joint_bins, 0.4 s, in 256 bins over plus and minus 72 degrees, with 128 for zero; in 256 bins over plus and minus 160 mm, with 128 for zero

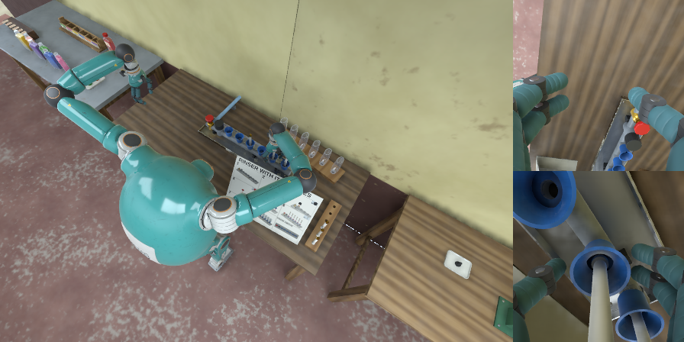R joints 89 53 -79 92 -91 80 -92, 502 -161 86, 0 0 -100, 87 -49 0, 61, tips 0 -40 145, 12 38 146, -12 38 147. L joints 87 122 -61 114 -64 97 32, 299 470 315, 0 0 -100, 97 24 0, 56, tips 0 37 145, 12 -36 147, -12 -36 147. Torso joints 470. Base. Camera -142 -476 1219, 41 26 -88, 58 -81 3

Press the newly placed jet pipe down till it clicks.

127 127 124 127 127 124 128 124 128 128 128 128 128 128 128 128 128 128 127 129 128 128 129 128 114 128 128 128 128 128 128 128 128 128 127 128 128 128
